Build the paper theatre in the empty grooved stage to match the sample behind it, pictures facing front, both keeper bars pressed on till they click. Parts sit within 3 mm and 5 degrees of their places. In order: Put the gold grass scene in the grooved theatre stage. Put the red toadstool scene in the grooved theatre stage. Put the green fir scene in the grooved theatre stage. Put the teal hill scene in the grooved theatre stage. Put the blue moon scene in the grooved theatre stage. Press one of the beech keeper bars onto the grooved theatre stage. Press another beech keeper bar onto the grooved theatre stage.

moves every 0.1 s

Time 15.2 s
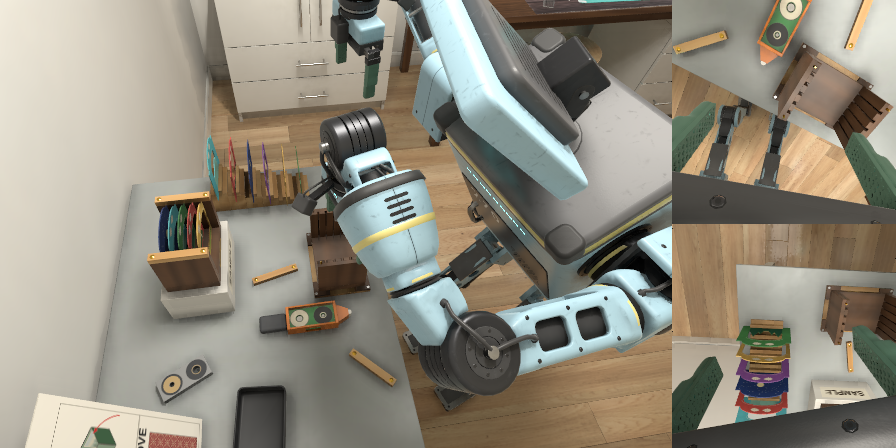C554 R509625430500600501541501409110e534595499 L507652357500600500459500591110e543630297

hold
B497497505
B490491516
B481482531
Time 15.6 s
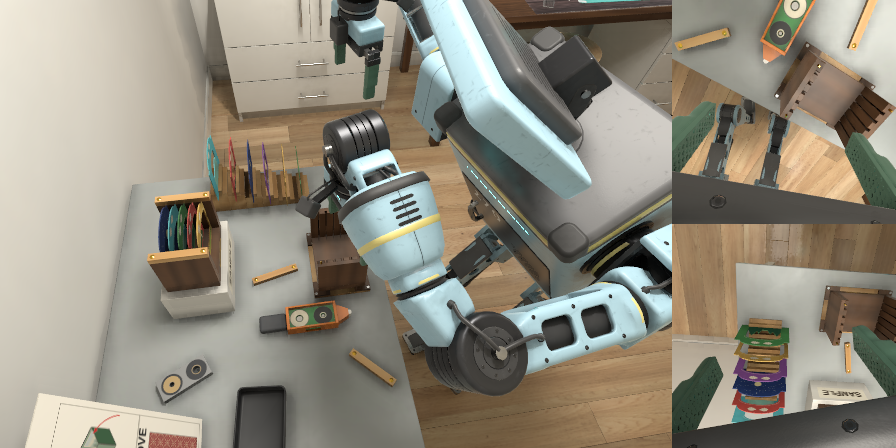C554 R509625429500600501544501410110e533595499 L509652356500600500456500590110e545630298

B474474542
B471471547
B471472546
B476477538
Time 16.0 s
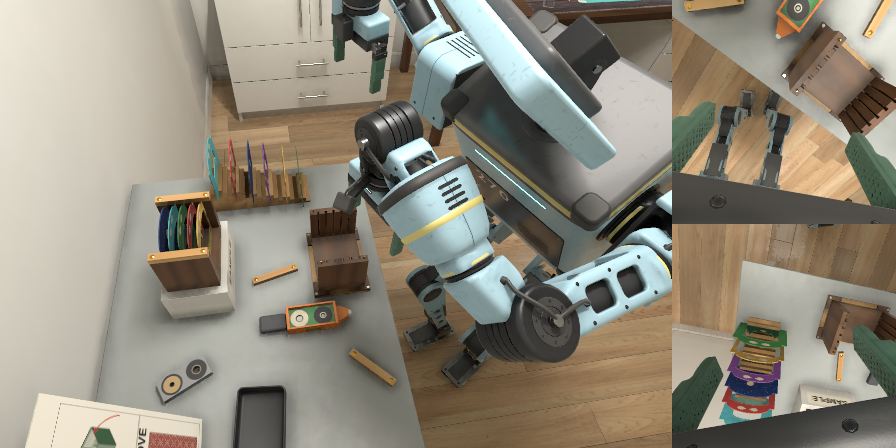C554 R511625433500600501556501417110e524595503 L520652360500600500444500583110e563630306

B485485525
B494494510
hold
hold
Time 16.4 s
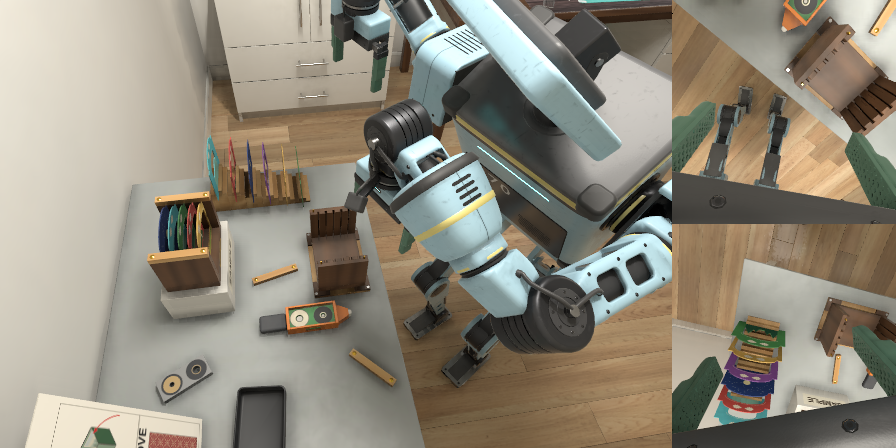C554 R510625433500600501558501419110e521595505 L522652360500600500442500581110e569630309

hold
hold
hold
hold
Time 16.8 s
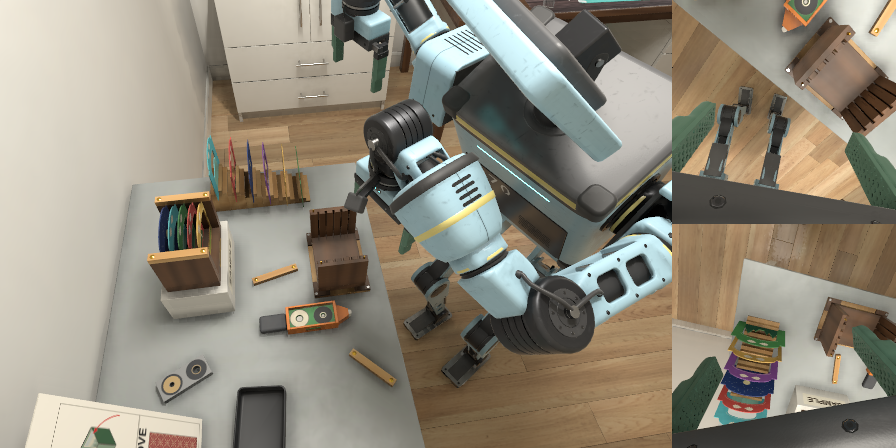C554 R510625433499600501558501419110e521595505 L522652361500600500442500581110e569630309

R500500499500501500496 L501500499
R498503500500504499500 L504500494e505494493
R495506500499507499491 L509500487e512488483
R491511499499512498500 L516500477e520487474
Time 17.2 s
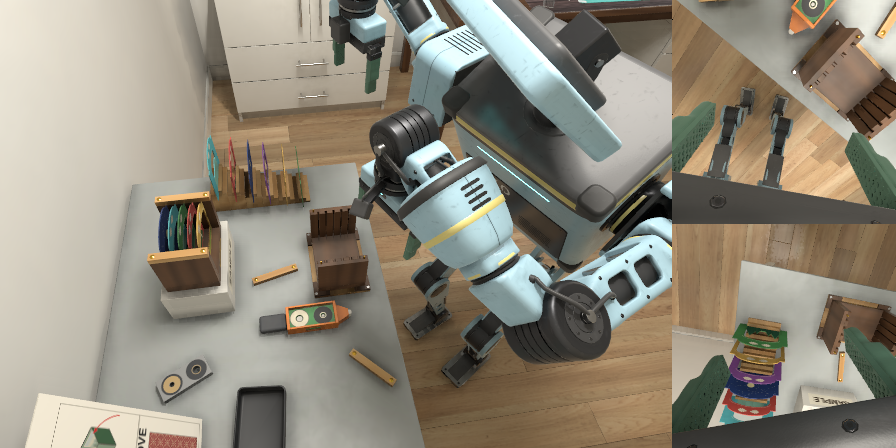C554 R509627433501600500552499414097e521595505 L525652357500600500442500581110e571628305

R489514499499517497491 L521500470e528484468
R488514499499518497500 L522499469e531481469
R488515499499518497491 L520500472e530482474
R487515499498518497500 L515500480e523487482
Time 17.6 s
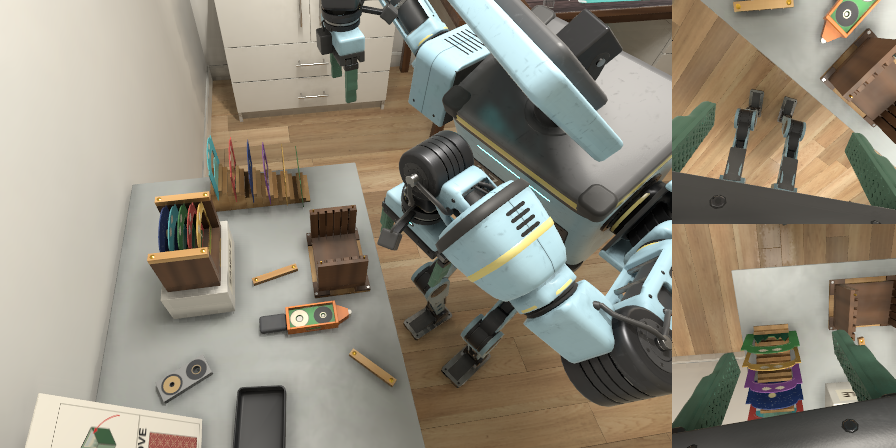C554 R504633432505600497527496404079e519598506 L534652344499600500442500581110e584621293

R487515500498518497491 L509499488e515490490
R487514499499519497500 L504499495
R488514499499519497491
R487515499498518497500
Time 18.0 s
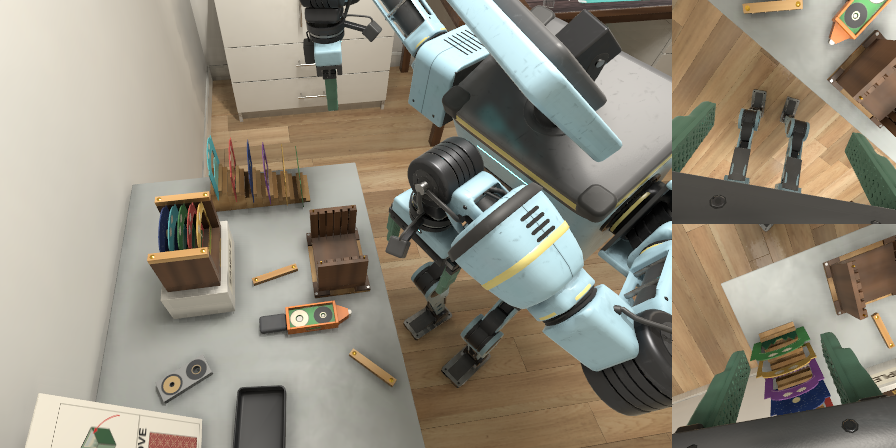C554 R498640432508599493499493400061e518601507 L536652342500600500442500581110e588618290

R487515499498518497491
R487515499499518497500
R487515499499518497491
R488514499498518497500
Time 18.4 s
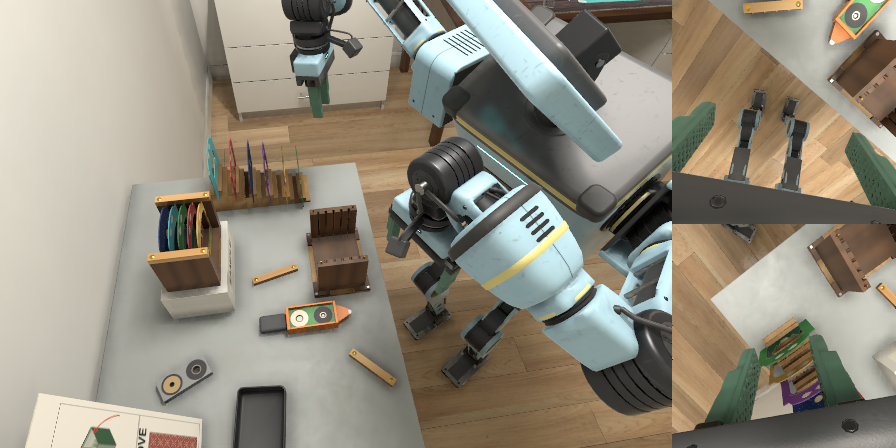C554 R493646432511599489472492404043e516605508 L536652342500600500442500581110e588618290

R487514499498518497491
R487515499499518497500
R487515498499519497491
R487515498499519497500
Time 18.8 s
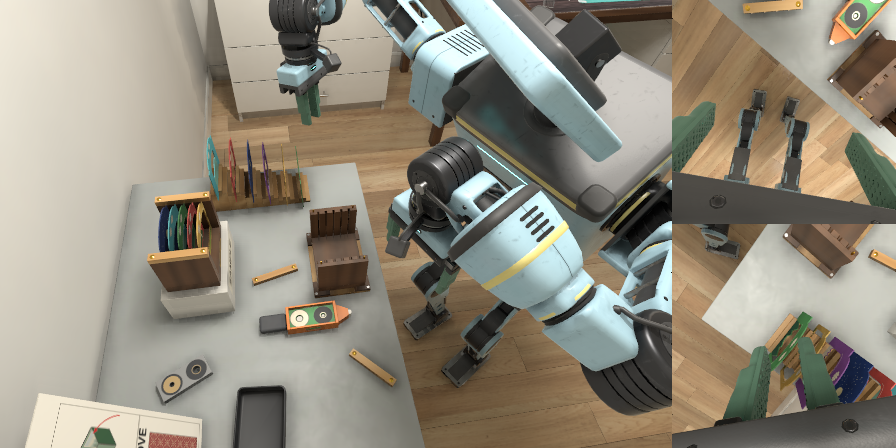C554 R487653431511598483446492416025e515608509 L536652342500600500442500581110e588618290

R487515499498518497497
R487515499498518497500
R487514499499518497500
R487514499499518497500
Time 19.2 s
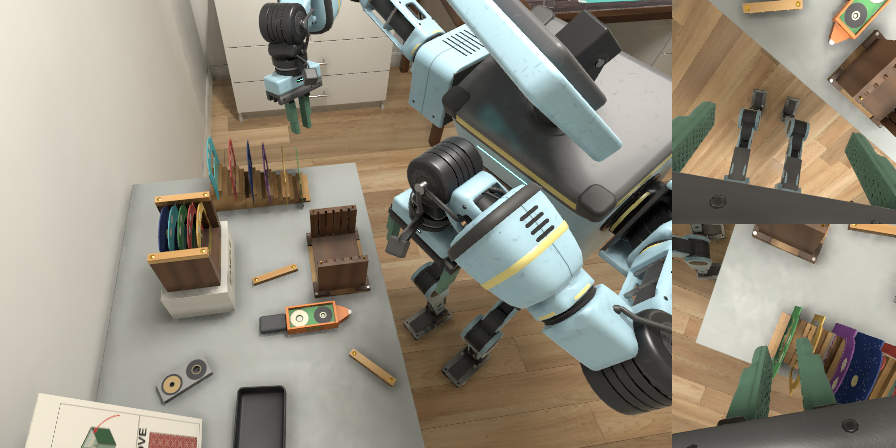C554 R482659431511597478425494434022e514611510 L535652342500600500442500581110e588618290

R486514499499518497500
R486515499498518497500
R486515499498519497500
R486515499499519497500
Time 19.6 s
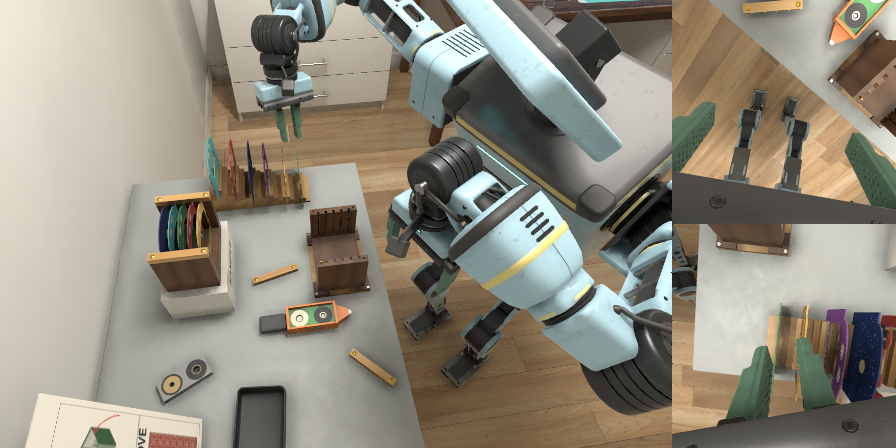C554 R476666430508596473410496457022e513613510 L535652342500600500442500581110e588618290

R487515499499518497500
R487514499499517497500
R488513499499516497500
R491509499499512498500
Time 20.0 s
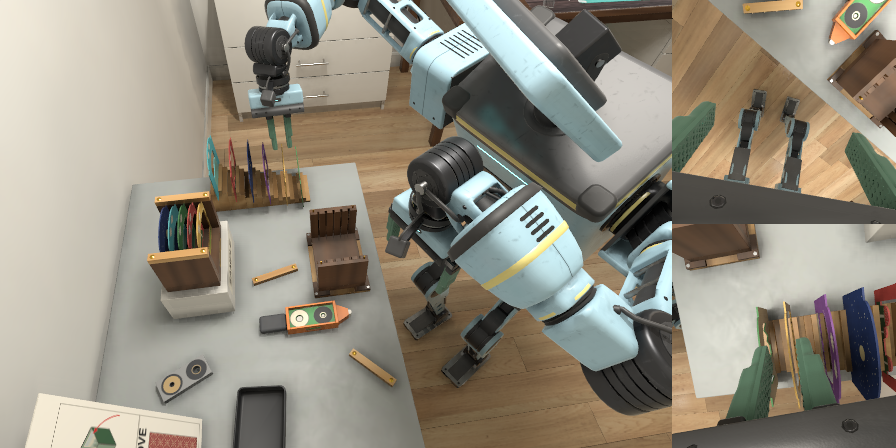C554 R470672430506595471402500481022e512614509 L535652342500600500442500581110e588618290

R494505499499508499500
R497503500
hold
hold
hold
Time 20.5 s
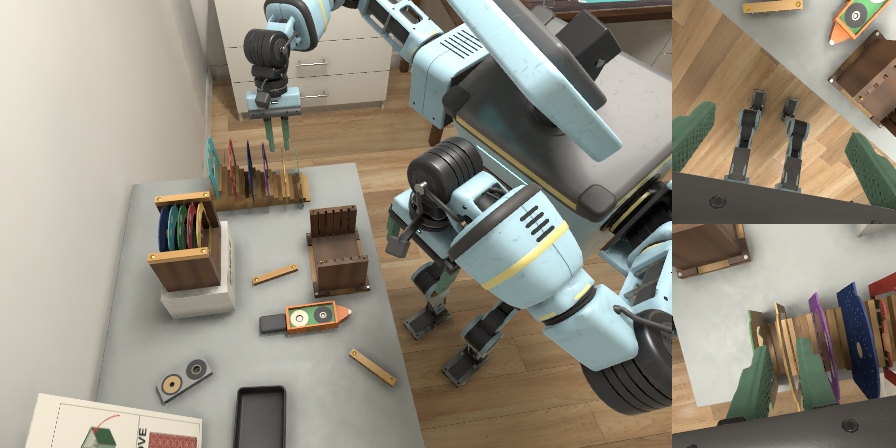C554 R469673430505595470401500485022e512614509 L536652342500600500442500581110e588618290

R500504500
R501510500
R501518500501500500500
R500523501501500501500
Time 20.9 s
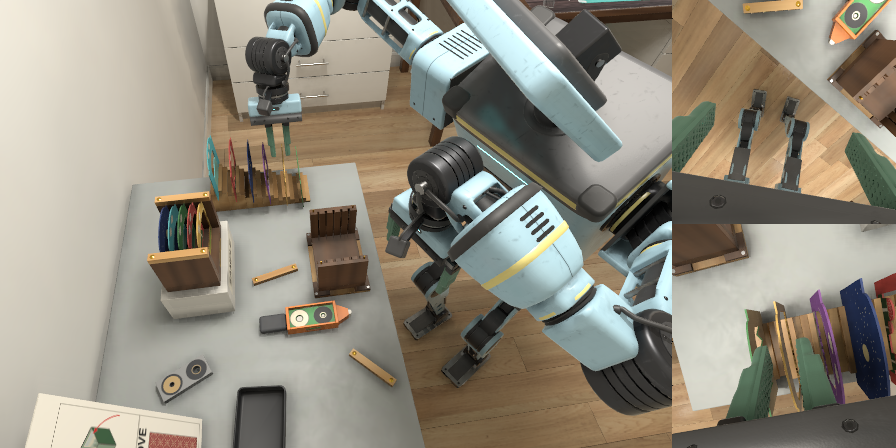C554 R469678430505595471401500485022e511616509 L536652342500600500442500581110e588618290

R500524501
R500522501
R500516501501500500500
R500509500
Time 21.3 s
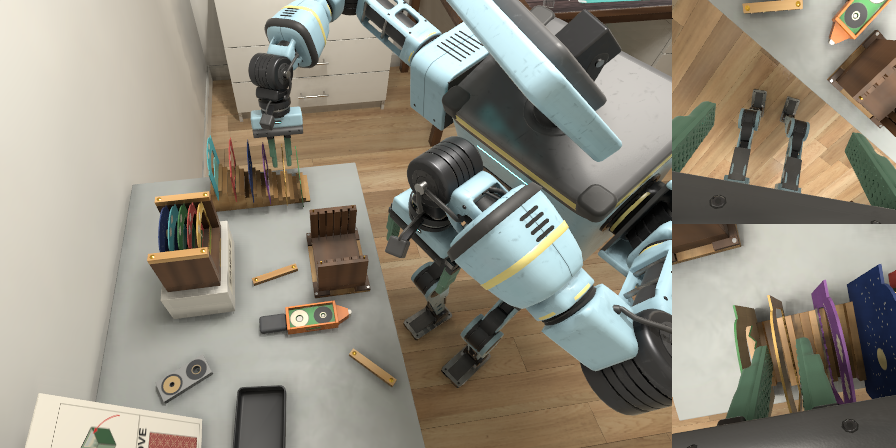C554 R470686431504596471401500485022e510618509 L535652342500600500442500581110e588618290

R500504500
R500501500
hold
R500500500500500500492
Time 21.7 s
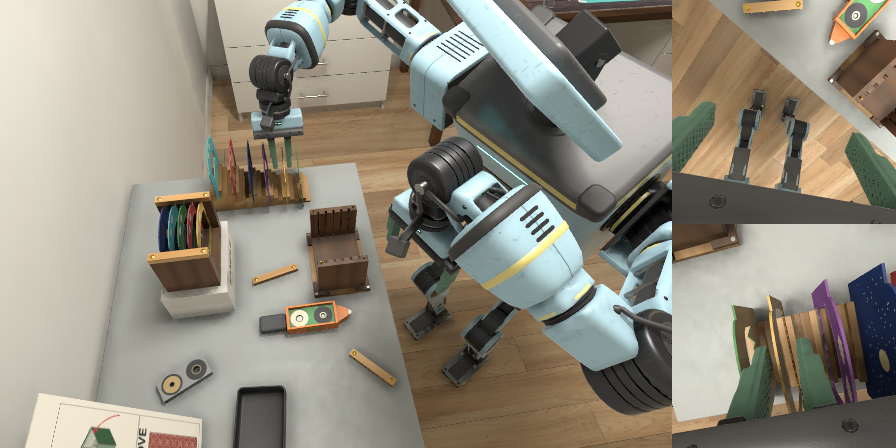C554 R470687431504596471401500485022e509618509 L536652342500600500442500581110e588618290

hold
hold
R500500500500500500494
hold
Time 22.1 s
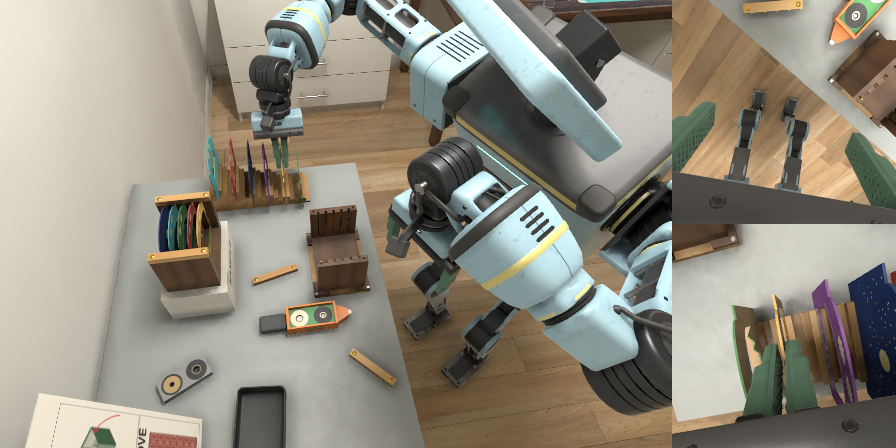C554 R470687431504596471401500485005e509618509 L536652342500600500442500581110e588618290

R500500500500500500497
hold
hold
R500499500
R500496500500500500497
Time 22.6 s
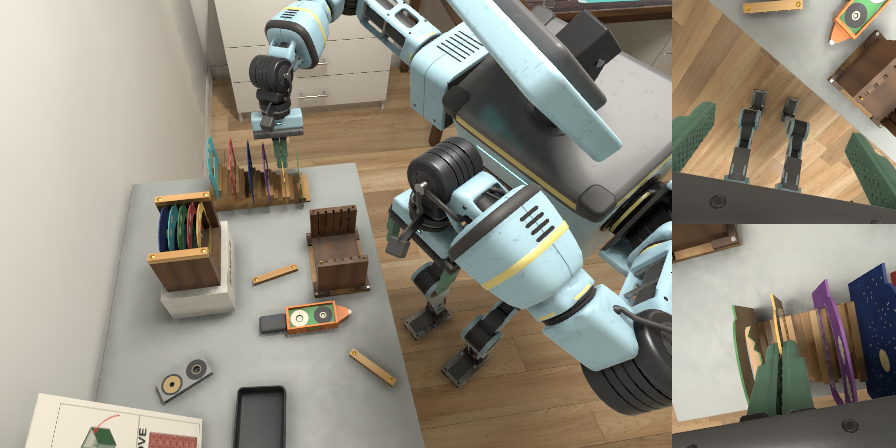C554 R470687431504596471401500485001e510618509 L536652342500600500442500581110e588618290

R500492500
R500485500
R500477500
R500467500
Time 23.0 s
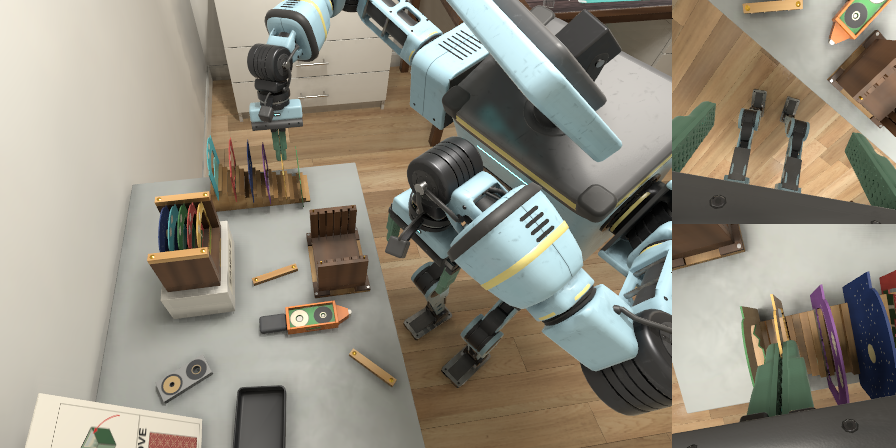C554 R470679431504596471401500485001e511617509 L535652342500600500442500581110e588618290

R500460500
R500457500
R500458500
R501468500
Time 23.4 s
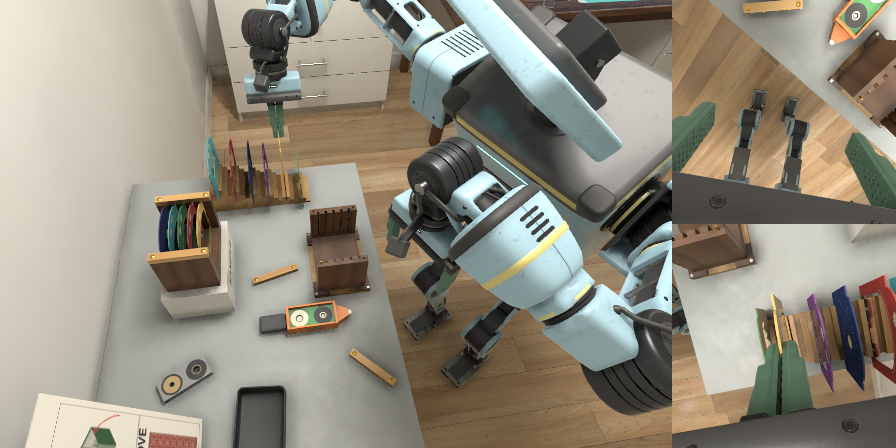C554 R470661431504596471401500485001e513610508 L536652342500600500442500581110e588618290

R500480500
R500491500
hold
hold
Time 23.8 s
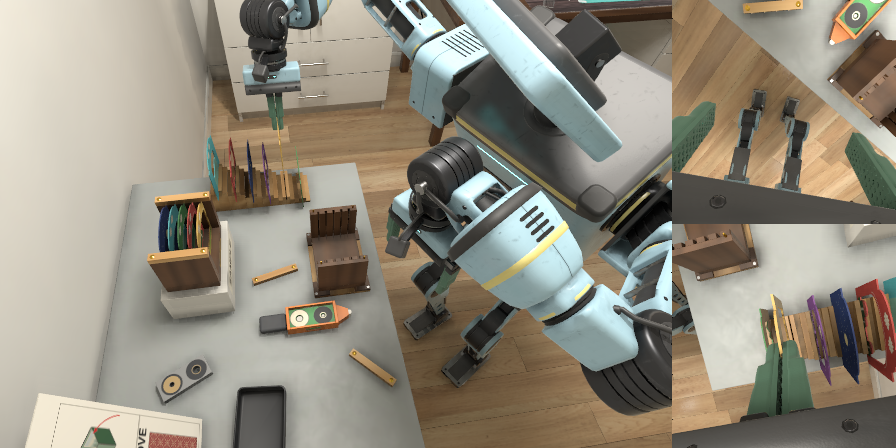C554 R470657430504596471401500485001e514607508 L535652342500600500442500581110e588618290

R505500493
R512499484
R521496474501500501500
R528495466
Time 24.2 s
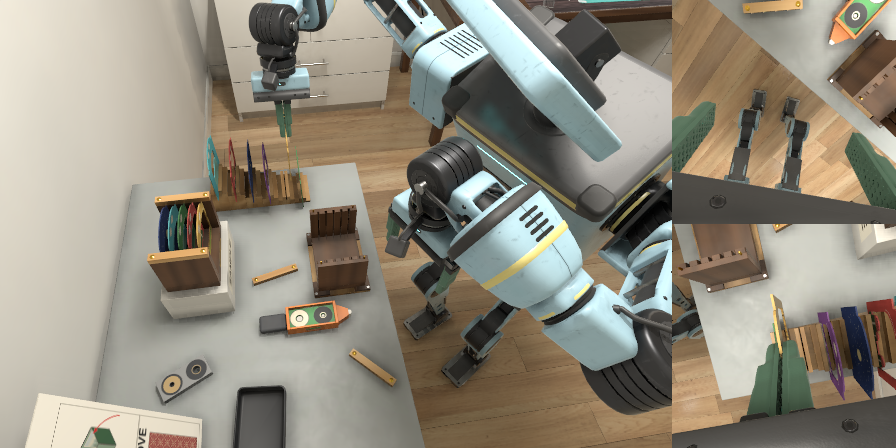C554 R476656422503596472401499485001e514603505 L535652342500600500442500581110e588618290

R531496462501500500500
R531497461
R531496460
R532496460501500500500
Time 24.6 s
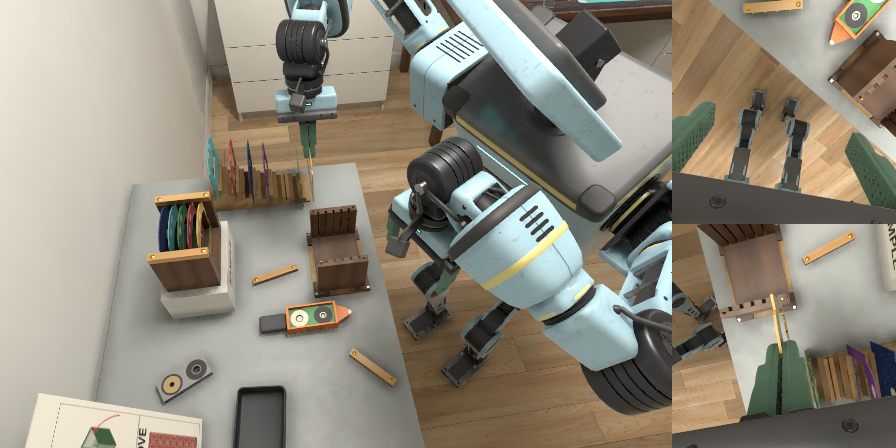C554 R489655405503596473401499485001e514591493 L535652342500600500442500581110e588618290

R532497460
R532497460e495485466
R531500461500500500500e487497469
R528504464e482504469
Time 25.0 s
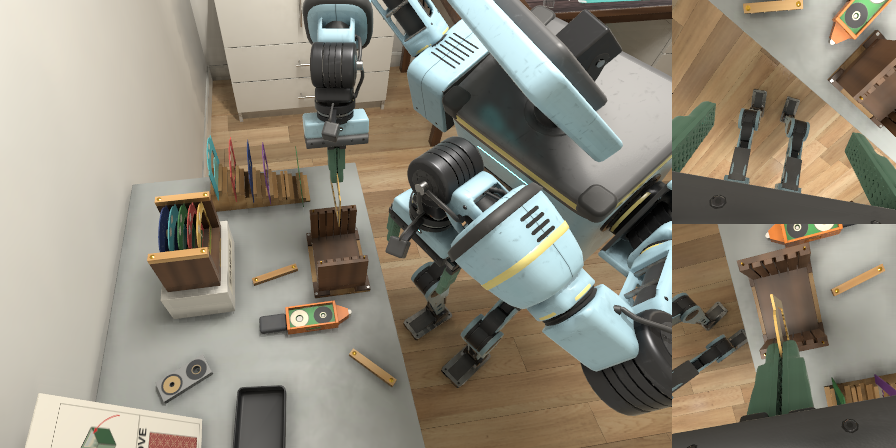C554 R503654388503597475401499485001e512584478 L536652342500600500442500581110e588618290

R525508468500500499500e483506470
R522510472e485506471
R516509479500500500500e489506478
R510506487e493504486
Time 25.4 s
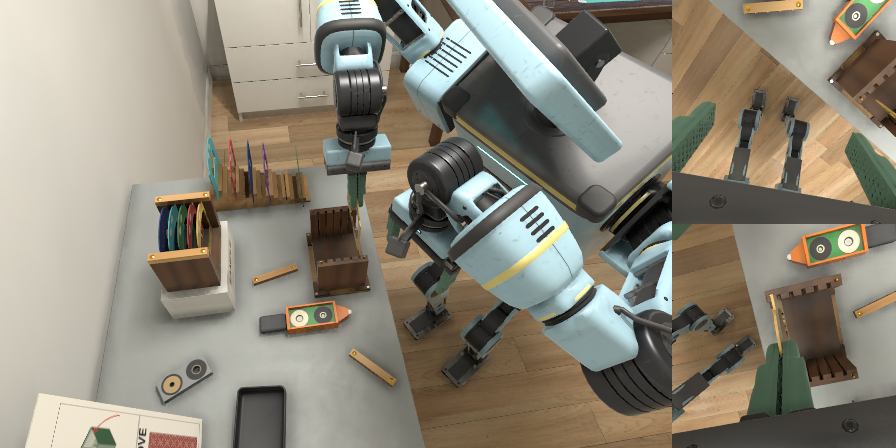C554 R511658378503597475401499485001e506586466 L536652342500600500442500581110e588618290

R504503495
R501500499
R500500500 L500501500
hold
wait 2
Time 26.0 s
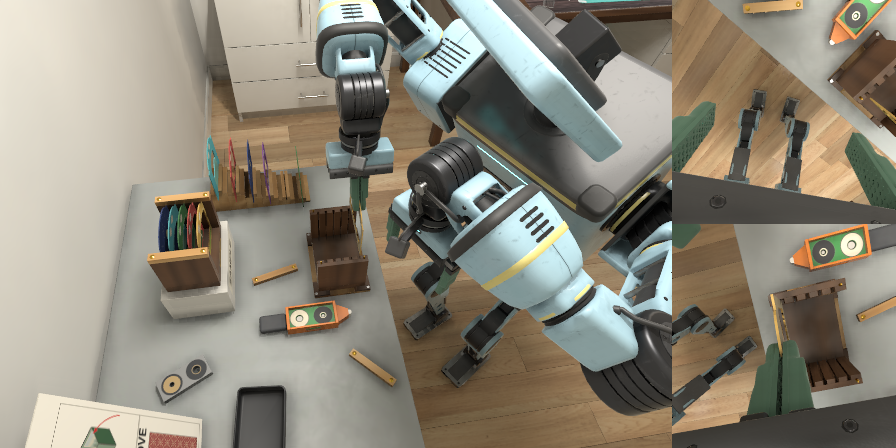C554 R512659376503597475401499485001e505586465 L535652342500600500442500581110e588618290

R500501500e497503500
R499503499e495506499
R499505499e494507498
R499506499e494507498
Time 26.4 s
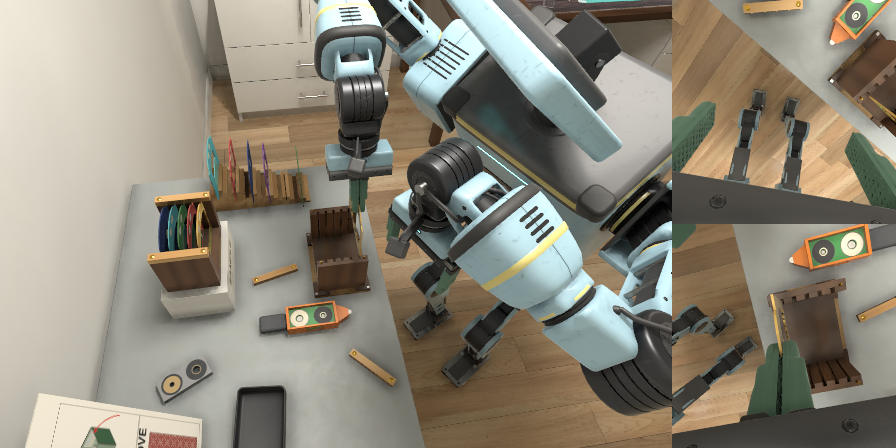C554 R511660376503597475401499485001e503588465 L535652342500600500442500581110e588618290

R500506499e494507497
R500507499e494508497
R500507499e494508498
R500507499e494508499
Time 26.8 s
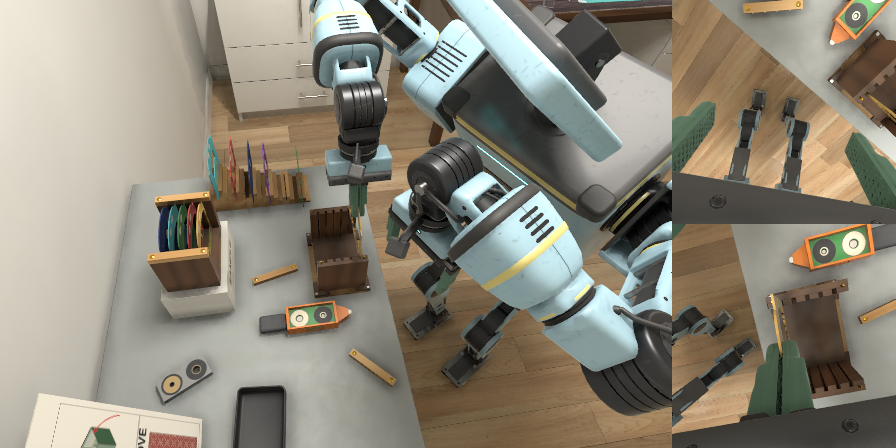C554 R511663375503597475401499485001e500592464 L536652342500600500442500581110e588618290

R500508501499500500500e495508501
R500511502498500500500
R500517503497500500500
R499524503496500500500
